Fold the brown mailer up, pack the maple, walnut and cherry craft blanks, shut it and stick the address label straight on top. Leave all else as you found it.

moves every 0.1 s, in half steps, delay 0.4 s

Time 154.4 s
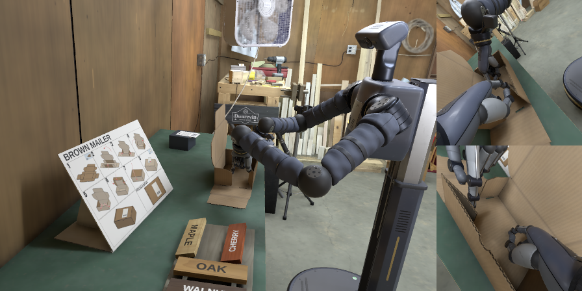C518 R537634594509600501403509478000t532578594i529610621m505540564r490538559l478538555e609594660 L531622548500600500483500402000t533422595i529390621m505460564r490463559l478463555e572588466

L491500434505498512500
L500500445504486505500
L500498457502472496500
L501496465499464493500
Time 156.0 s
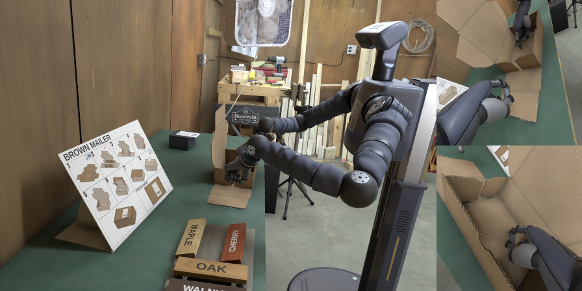C518 R537634594509600501403509477000t532578594i529610621m505540564r490538559l478538555e609594660 L523621513494600497550500414000t533422595i528390621m505460564r490463559l478463555e594580438

L501520489493466514500
L498520489492466515500
L498522489492464515500
L500522487492464515500
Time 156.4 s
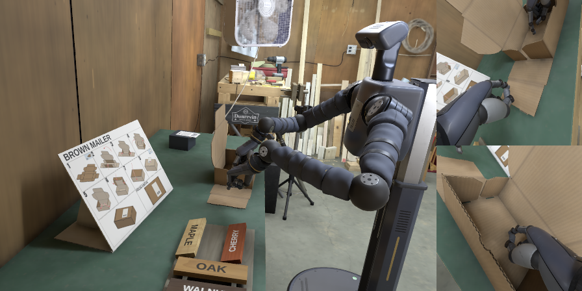C518 R537634594509600501403509477000t532578594i529610621m505540564r490538559l478538555e609594660 L523625509486598489570502429000t533422595i528390621m505460564r490463559l478463555e598581436

Ri498471505 L501524489493468514500
L498534491494474511500
L498544494494480508500
L500544497495488504500
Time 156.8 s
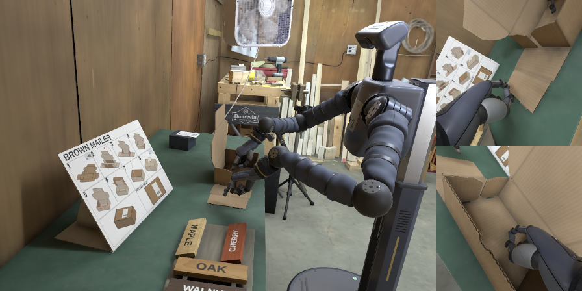C518 R537634594509600501403509477000t532578594i528610621m505540564r490538559l478538555e609594660 L523630506479596480586508450000t533422595i528390621m505460564r490463559l478463555e601588438

L498534501
L501522510
L502518517500500497500i502503501
L500518516513502491500i503503502
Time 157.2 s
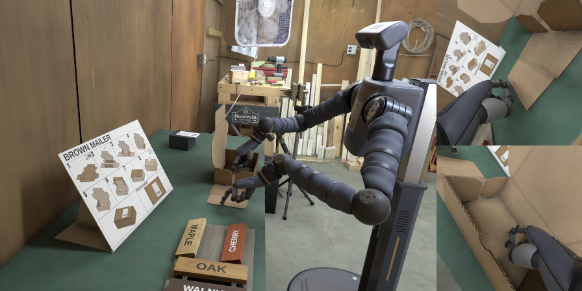C518 R537634594509600501403509478000t532578594i529610621m505540564r490538559l478538555e609594660 L524637504477593472593513465000t533422595i528390621m505460564r490463559l478463555e604595442

L499520508526502488500
L501522504534502487500i505505502
L500522503535502486500i506505502
L500520506535504486500i507507502
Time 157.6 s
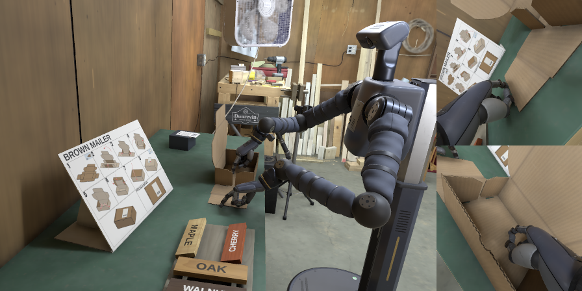C518 R537634594509600501403509478000t532578594i529609622m505540564r490538559l478538555e609594660 L524639506475593474593516467000t533422595i524386619m505460564r490463559l478463555e605597443

L500518506535504486500i508508503
L501514507537504484500i508509503
L502512509537504484500i509509503e501470480
L502508509535504486500i508509503
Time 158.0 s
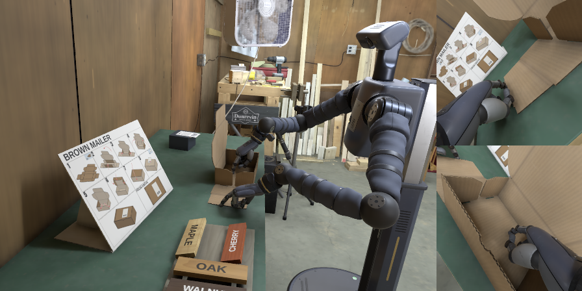C518 R537634594509600501403509478000t532578594i529609622m505540564r490538559l478538555e609594660 L524640506479598499594520471000t533422595i523386620m505460564r490463559l478463555e610593438

Ri498473505 L503504510535504486500i509509503
L503498513535504488500i509510503
L502492514532504491500i509509503
L502482517523506493500
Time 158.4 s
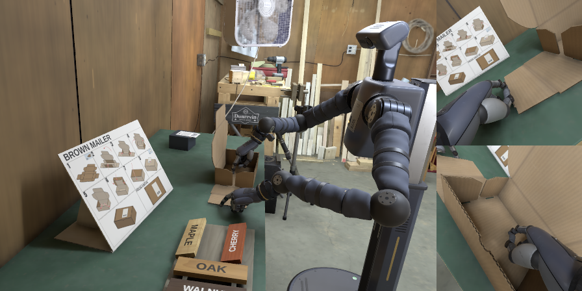C518 R537634594509600501403509478000t532578594i529609622m505540564r490538559l478538555e609594660 L524641507485596526595521477000t533422595i525388620m505460564r490463559l478463555e612588434

Ri499478504 L500472516513504497500i505503501
Ri499479504 L501470520503504497500i503503501
L502474524497504497500i502501500
Ri499479504 L505480527493504495500i499502500
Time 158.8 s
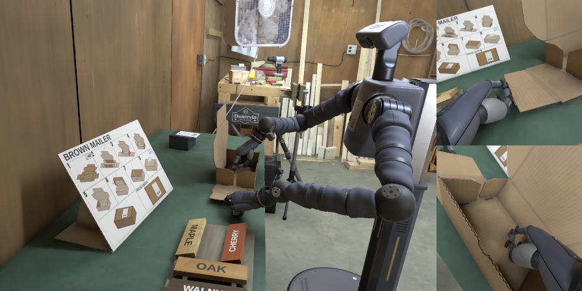C518 R537634594509600501403509478000t532578594i528605623m505540564r490538559l478538555e609594660 L525639509492587548596520481000t533422595i532396623m505460564r490463559l478463555e611583431

Ri499479504 L508490528490506495500i499497499
Ri499480504 L511502528488506495500i498499500
L512510526486504493500i498497499
L515512527488504492500i498495498
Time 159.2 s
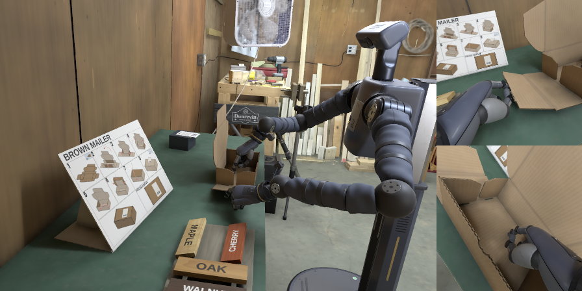C518 R537634595509600501403509478000t532578594i528606623m505540564r490538559l478538555e609594660 L526633513494586550596518480000t533422595i535398624m505460564r490463559l478463555e610582431

Ri499481503 L517508525491506492500
L514490525496510495500i500495498
Ri500482503 L510472523499514498500i499497499
Ri500483503 L500464518498520504500
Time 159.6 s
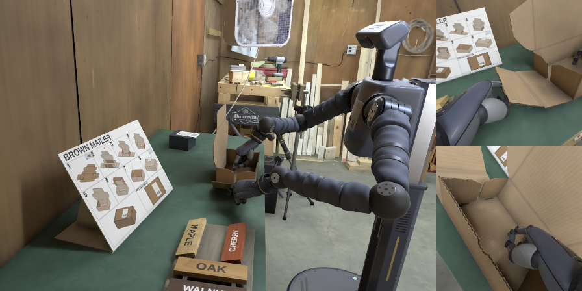C518 R537634595509600501403509478000t532578594i528606623m505540564r490538559l478538555e609594660 L529634518500591542596512476000t533422595i532396623m505460564r490463559l478463555e608585434

Ri500485503 L493468514498528510500i498499500
Ri500486503 L487472509496532514500
L485476507493532514500i499500500
Ri501487503 L486478512493532514500
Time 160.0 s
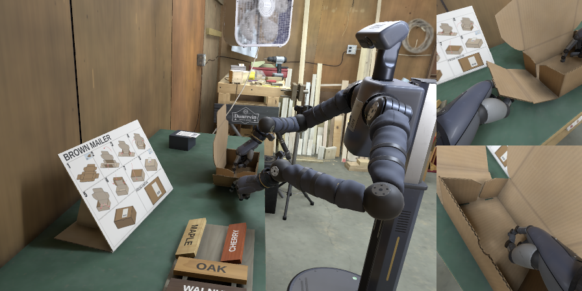C518 R537634594509600501403509478000t532578594i528606623m505540564r490538559l478538555e609594660 L533630523505592540594509468000t533422595i530390621m505460564r490463559l478463555e605584434

L486482512492534512500
Ri501488503 L485482513492534512500
L485484513492534512500
Ri501488503 L485484516491534511500
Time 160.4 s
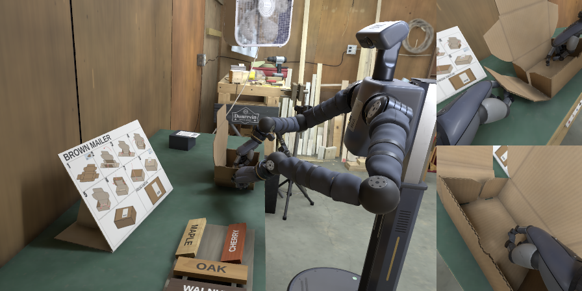C518 R537634595509600501403509478000t532578594i528607622m505540564r490538559l478538555e609594660 L531624525504594535583516447000t533422595i528390621m505460564r490463559l478463555e600580434

Ri501489503 L483486520489534509500
L484486522489534509500i502500500
Ri501490503 L484488522489534509500
L481490524489532509500
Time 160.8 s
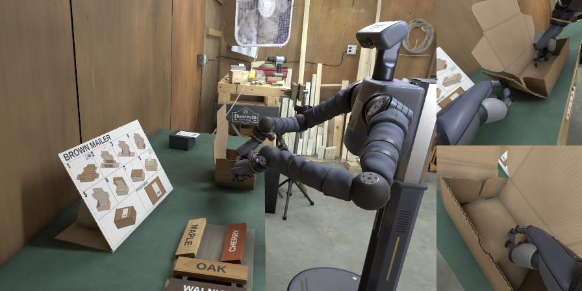C518 R537634595509600501403509478000t532578594i528607622m505540564r490538559l478538555e609594660 L529620527503596528565519427000t533422595i528390621m505460564r490463559l478463555e595580438

Ri501490503 L481492527491534508500
Ri501490503 L482492528491534505500
Ri501491503 L484492530491534505500i501498499
L481496533491534505500
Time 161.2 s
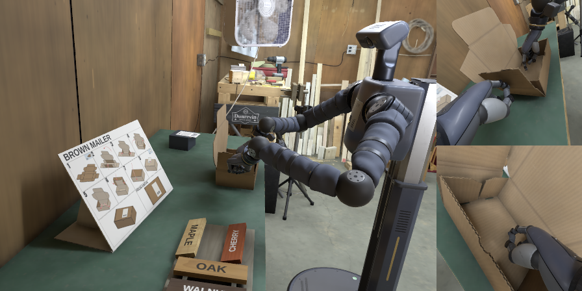C518 R538634595509600501403509478000t532578594i528608622m505540564r490538559l478538555e609594660 L526616531502598519543517411000t533422595i528391622m505460564r490463559l478463555e587582444

L482498537490536503500
L484502540490536503500
Ri502491502 L486504541490532503500
Ri502492502 L491506532493520501500i503492498
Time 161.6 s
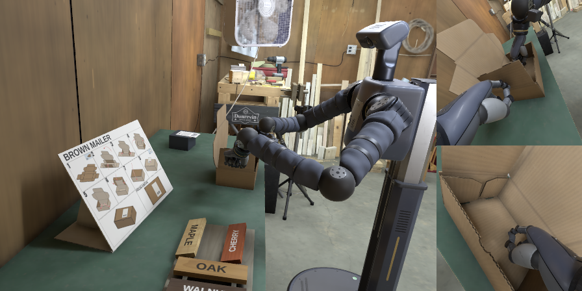C518 R538634595509600501403509478000t532578594i528608622m505540564r490538559l478538555e609594660 L523614537501599512519512402000t533422595i529392622m505460564r490463559l478463555e578582453

Ri503492502
Ri502492502 Li502490497
Ri502492503 Li502490496
Li499498499
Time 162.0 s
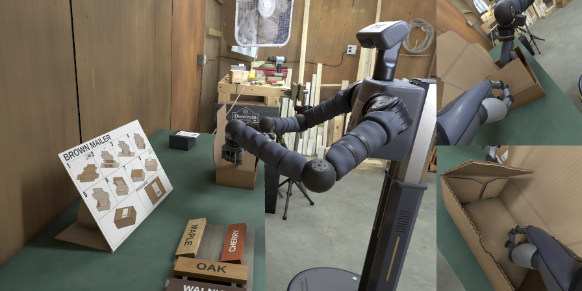C518 R538634595509600501403509478000t532578594i528608622m505540564r490538559l478538555e609594660 L521613544500600506494506400000t533422595i528398623m505460564r490463559l478463555e570581464

Lt500506508i498502501m500501504r500500501
Ri502492503 Lt497528524i496504503m500500523r500504511l501502503
Lt491557531i496505503m499474552r499490546l502502527
Ri502492502 Lt485578521i493505503m499441555r496454561l498479550
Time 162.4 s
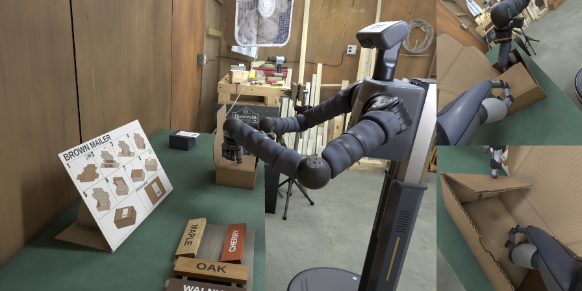C518 R538634595509600501403509478000t532578594i529609621m505540564r490538559l478538555e609594660 L521613545500600505493505400000t533422595i530388621m505460564r490463559l478463555e570581464

Ri502493502 Lt486557508m499442536r498429548l491442546
Lt490538496i495503501r498439518l492433521
Lt495516496i496502501m500481500r500469500l497458500
Lr500490498l501484495
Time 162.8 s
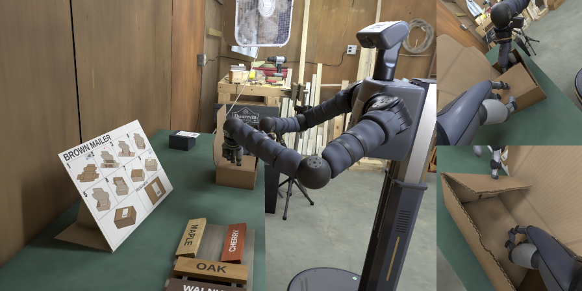C518 R538634595509600501403509478000t532578594i529610622m505540564r490538559l478538555e609594660 L521613545500600506493506400023t528460623i527391623m505452604r490464589l480467571e570581464

Lm500493499l501494497
Lm499492499
L494508502499500498500t500493501i500503501m499501499r500503500l500501501
L506510513502502499500t500484501i501512500m499510499r500512500l500508504
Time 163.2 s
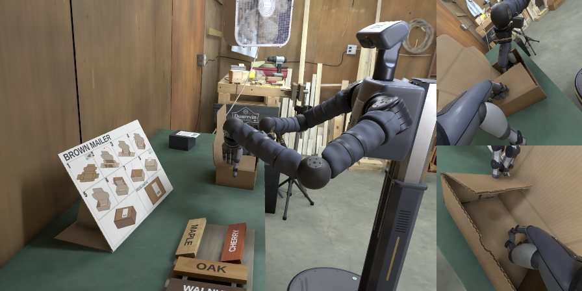C518 R538634595509600501403509478000t532578594i529610621m505540564r490538559l478538555e609594660 L521613545500600506493506400096t515510624i521393624m504400626r487395622l471402605e570581464

Ri502493502 L517512525507506499500t500485501i501511501m500511500l500510504
L515514524509508498500t500488500i501510499m500512500r500511500l500509504
L504512517506508498500i501510500m500511500r500511500l500509502
L495512515506508498500t500493500i501509500m500505500r500511500l500507501
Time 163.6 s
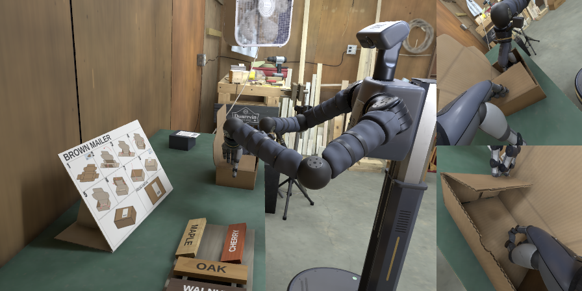C518 R538634595509600501403509478000t532578594i529610621m505540564r490538559l478538555e609594660 L521613545500600506492506400094t515508624i520398625m504400625r487395622l472399604e570581464

L493512514507506499500i501505500m500505500r500504500
L495514512507504496500t500497500i501500500m500501500r500504500
L496514511507502496500t500490500i500503500m500504500
L496512514507500499500t501483498i500507499m500505499
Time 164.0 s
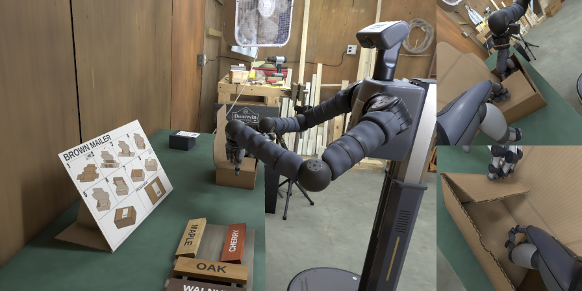C518 R538634595509600501403509478000t532578594i529610621m505540564r490538559l478538555e609594660 L524613550501599512487512402064t515493624i520413625m504415625r487411622l472413609e570584466

L496512514507498499500t500501500i500499500m500500501
L496512514507498496500m500498500
L495514512507500496500i500493501m500496501
L495512512507500499500t500504500
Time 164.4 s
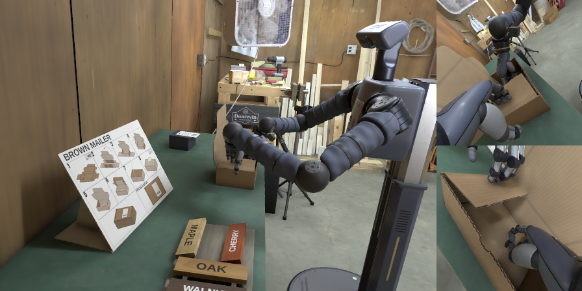C518 R538634595509600501403509478000t532578594i529609621m505540564r490538559l478538555e609594660 L525615552503598518484518403051t515485624i521420625m504419625r487417622l472415609e571586467

L498512513507500499500i500499500m500496501
Ri501493503 L498510513507500496500i500501500
L495512512507498496500
L495510510506498498500
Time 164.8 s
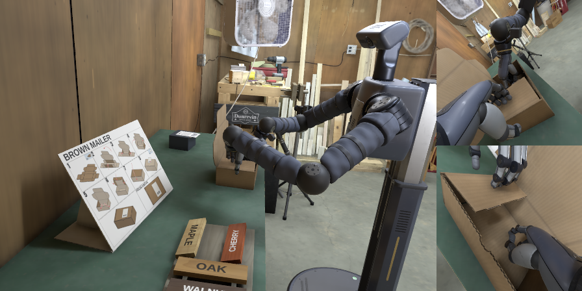C518 R538634595509600501403509478000t532578594i529610621m505540564r490538559l478538555e609594660 L525616556504597524484524404054t515488624i521418625m504420625r487417622l472415609e571588468

L495508507
L494506502502500499500
Ri502493502
hold
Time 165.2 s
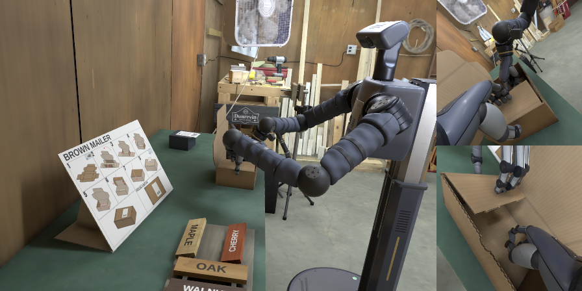C518 R538634595509600501403509478000t532578594i529610622m505540564r490538559l478538555e609594660 L526616558504596529485530406055t515488624i521418625m504418625r487417622l472415609e573590469

hold
L498516501490500501500t500495500i500505500m500505500r500505500l500505500e493490498
L501526502480500501500
Ri502494502 L501530502474500504500t500495500i500505500r500505500l500505500
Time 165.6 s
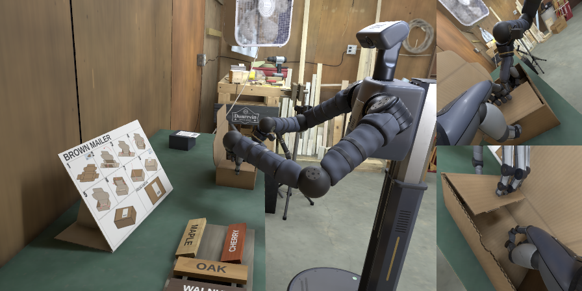C518 R538634595509600501403509478000t532578594i529610622m505540564r490538559l478538555e609594660 L526617559505595530485531406056t515488624i521418625m504417625r487417622l472415609e573591470

L498530501474500504500t500501500i500505500m500505500r500505500l500505500
L494530500474500504500i500505500m500505500r500506500l500505500
L493530498476500502500t500494500i500503500m500501500
L495526497480500501500t500492499
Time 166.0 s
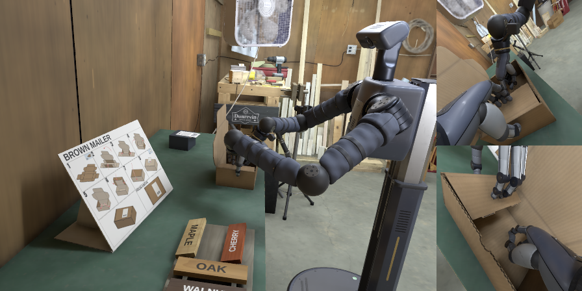C518 R538634595509600501403509478000t532578594i529610621m505540564r490538559l478538555e609594660 L527620559503598519485519403048t515485624i521423625m504420625r487422622l472420609e571588470

L493524495487500500500t500491499i500502499m500501499r500503500l500503500
L493522495t500493499i500504499m500503499r500503500l500504500
L492520494r500502499
L493518492m500502500r500502499
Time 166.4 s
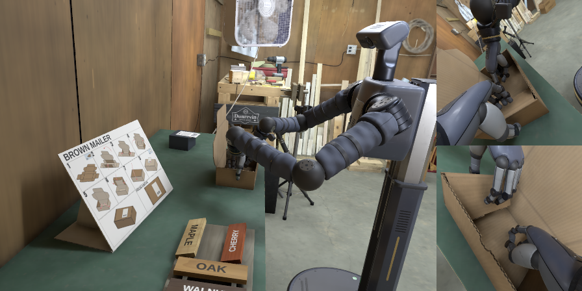C518 R538634595509600501403509478000t532578594i529610621m505540564r490538559l478538555e609594660 L527625558500600502485502401041t515481624i521427625m504423625r487427622l472425609e568586473

L493518492i500503500m500502500l501502500
L492518494t500497500m500502500r500500501
L492516494m500502500l500502500
Ri502493503 L492514494t500498500i500503500m500502500l500502500
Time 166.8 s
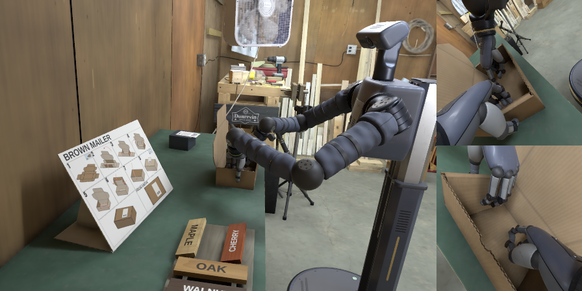C518 R538634595509600501403509478000t532578594i529610621m505540564r490538559l478538555e609594660 L527628557500600500485500401033t515475623i521430624m504426624r487430621l472429609e568587473

L492512494t500497499i500504500m500502500r500502499l500502500
L493510495t500496499i500505500m500503500l500502500
Ri502494502 Lt501495499i500506499
R494504500500500500500i502493502 L493504498t501494499i500507499m500503500
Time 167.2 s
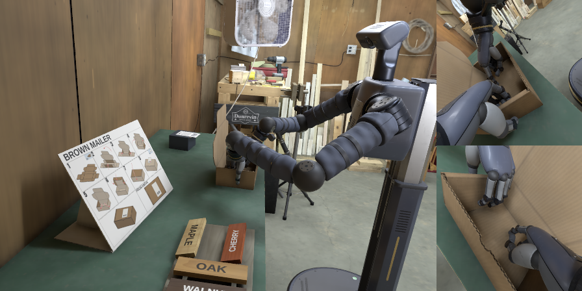C518 R538634595509600501403509478000t532578594i529610621m505540564r490538559l478538555e609594660 L526630555500600500485500401028t515472623i521431625m504428624r487430622l472431609e569587472

Lt501493499i500508499m500503500l500502500
L494504500500500500500t500492498m500503499
Ri499498500 Lt501489497i500508498m500503499l500502500
Ri499499500 Lt501488497i500509498m500504499
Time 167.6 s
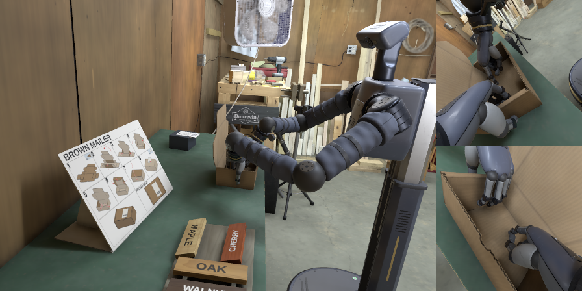C518 R538635595507600500403507478000t532578594i530609622m505540564r490538559l478538555e611594661 L526630555500600500485500401024t516470623i521432625m504430625r487431621l472433609e569588472

Ri499500500 Lt501486496
R504518502505500488500i499501500 Lt501485496i499510498m500504499r500501500
R508534503509500477500i499502499 Lt501484495i499511497m500505499l500501500
R510542502509500477500i499502499 Lt502483495i499512497r500502500
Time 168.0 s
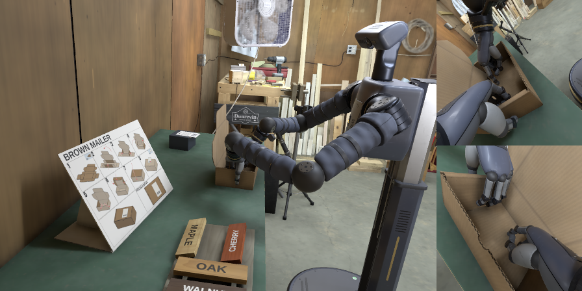C518 R537634595507600500403507477000t532578594i530606623m505540564r490538559l478538555e610594661 L526630555500600500485500401023t515470623i521433625m504431625r487431621l472435609e569587472

Ri499501500 Lt503481494i500512497m500506499l500502500
Ri500498501
R504544505 Lt503479493i500513497r500502500
Ri500498501 Lt503477492i500513496m501506498
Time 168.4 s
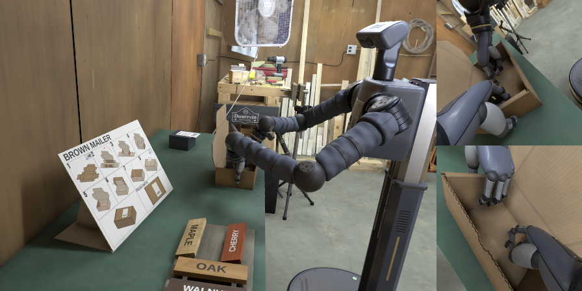C518 R538634595512599502403513478000t532578594i529610621m505540564r490538559l478538555e608593659 L526630555499600500485500401022t514470623i520434625m504432625r487432621l472435609e569587472

Ri500497502
Ri501498501 Lt504475491i500514496r500502499l501502500
Ri501498502 L497510500
Ri501498501 L499514498t504473489i499515495m500507497r500503500
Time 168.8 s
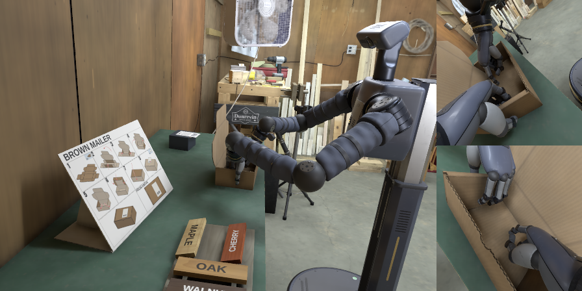C518 R538634594511599501403511477000t532578594i528610621m505540564r490538559l478538555e609594660 L526630555499600500485500401021t514470623i521435625m504433625r487433621l472436609e569587472

L497514497
Ri501498501 Lt505472488i499517494l500501499
Lt505471488r501504499
hold
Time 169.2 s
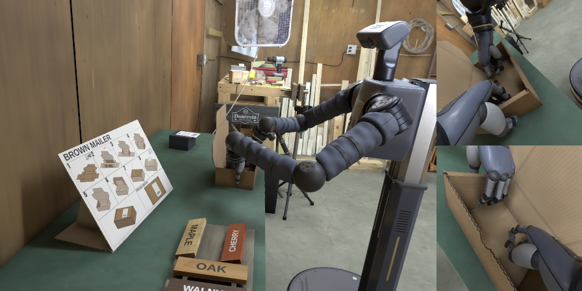C518 R539634595510599501403510477000t532578594i528610622m505540564r490538559l478538555e609594660 L526630555499600501485501401020t515469623i521435625m504433625r487433621l472437610e569588472

hold
hold
L498510501
Ri502499500 L498506501
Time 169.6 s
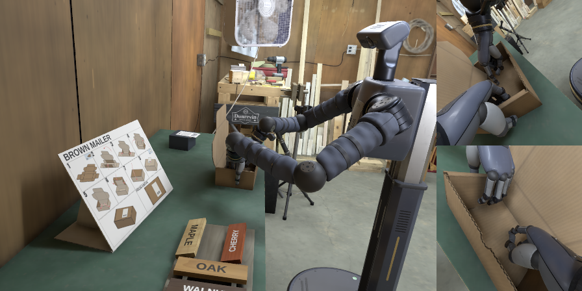C518 R539634595510599501403510477000t532578594i528610622m505540564r490538559l478538555e609594660 L526630555499600501485501401019t514468623i520435625m504434624r488434621l472437609e570588472

L498504501
Ri502499500 L497502503
L497500503
Ri502499501 L498500504t506472488i500516495m500507499r500503499l500501500
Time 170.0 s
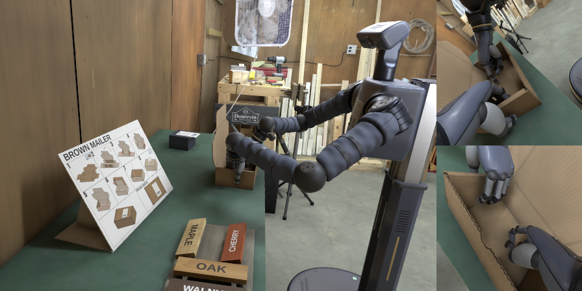C518 R538634594510599501403510477000t532578594i528610622m505540564r490538559l478538555e609594660 L526630555499600500485500401016t514467623i520437625m504435624r488435621l472437609e570588472

hold
Lt506472487i500516495m500507499
L498504507t506472487r500502500l501501500
L499506508t506471486i500515495m501506498
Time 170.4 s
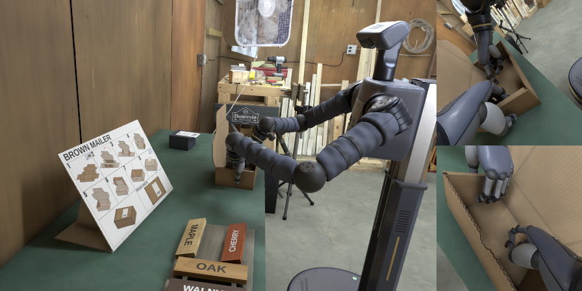C518 R538634594510599501403510477000t532578594i528609621m505540564r490538559l478538555e609594660 L526630554499600500485500401013t514465623i520439624m504437624r488436621l472437609e570587472

Ri502500500 Lt506472487
Lr500502500
Ri502500499 Lm500503499
hold
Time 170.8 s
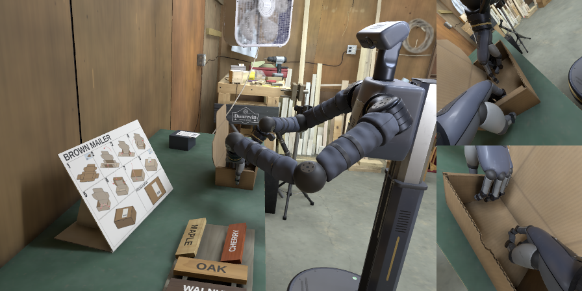C518 R538634594510599501403510478000t532578594i528609622m505540564r490538559l478538555e609594660 L526631554499600500485500401005t515463622i520443624m504441624r488439620l473438609e570587471

R503540503 L499504508r500502500
R503530503 L498506504
R503516503i503501500 L497506500
R503496503 Lr500502499
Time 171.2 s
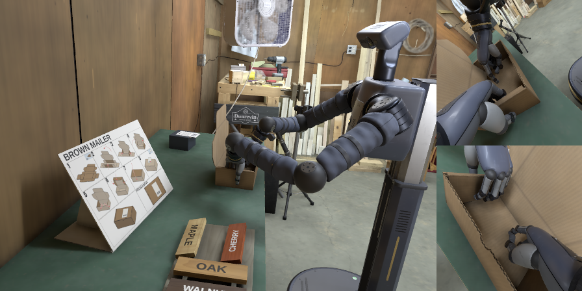C518 R538634594510599502403510478000t532578594i528610621m505540564r490538559l478538555e609594660 L526631553499600500485500401004t515462622i520444624m504442624r488440621l473439609e570587471

R501472502 Lr500503499
R497440500i501498501 L498504501
R496416498i498498501 L500504500
R499408496
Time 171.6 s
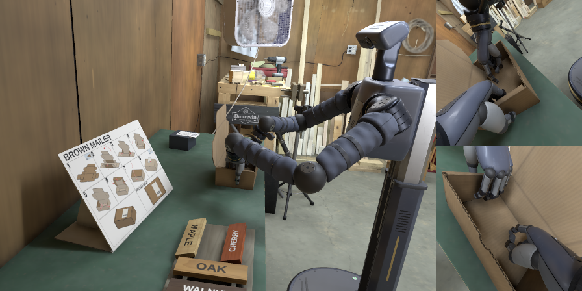C518 R539634595515599503404515478000t532578594i530613620m505540564r490538559l478538555e608593660 L525631553500600500485500401004t515461622i521443624m504441624r488440621l473439609e570588471

R503410492e469460498
R514424477500506500500e471468491
R526442459500510503500
R540464442500514506500
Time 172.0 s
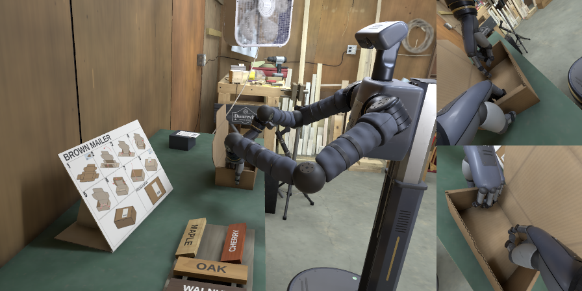C518 R539618595518598505404519478000t532578594i530610621m505540564r490538559l478538555e602587659 L525631553500600500484500401004t515461622i521443625m504441624r488440621l473439609e570587471

R549480429501518507500
R554486422499520508500
R554488422499518508500e463486450
R549490431500516506500e457460463
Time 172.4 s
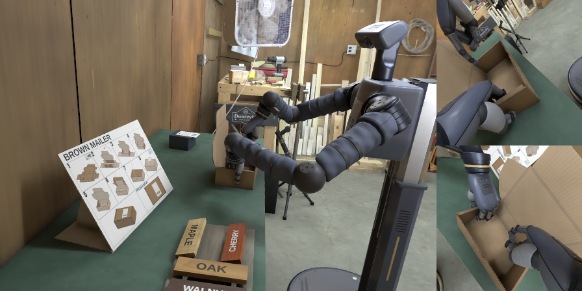C518 R544604586516599503403517485000t532578594i529610621m505540564r490538559l478538555e596583655 L525631553500600500484500401004t515461622i521442625m504441624r488440621l473439609e570587471

R541492446501514504500e461456467
R524496469500508503500e478474477
hold
hold
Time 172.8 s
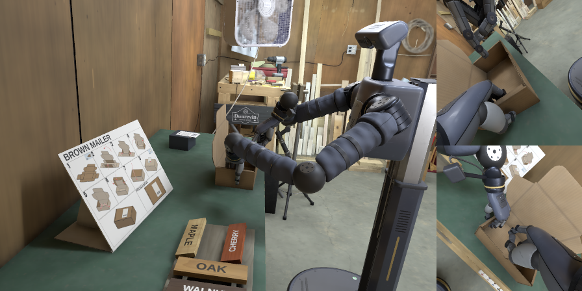C518 R555602570510599501401510498000t532578594i529610621m505540564r490538559l478538555e588580645 L525631553500600500484500401004t515461622i521442625m504441624r488440621l473439609e570587471

hold
hold
hold
R497502500 Lt506475488r501504498
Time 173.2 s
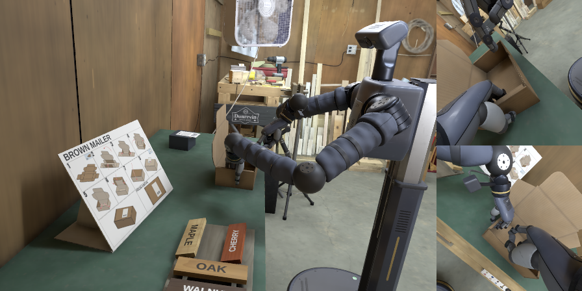C518 R558601566509600501400509502000t532578594i529610621m505540564r490538559l478538555e585577642 L525631553500600500484500401004t515461622i521442625m504441624r488440621l473439609e570587471

hold
hold
hold
R486520478e488484489
R471540457e478470477
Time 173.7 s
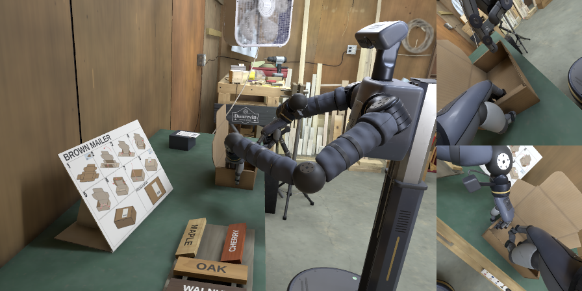C518 R558601566509600501400509502000t532578594i529610621m505540564r490538559l478538555e585577642 L525631553500600500484500401004t516461622i521442625m504441624r488440621l473439609e570587471

R465546451500502500500e478474469
R469544458e487492469
R481538474498502501500
R494534490
R500526500
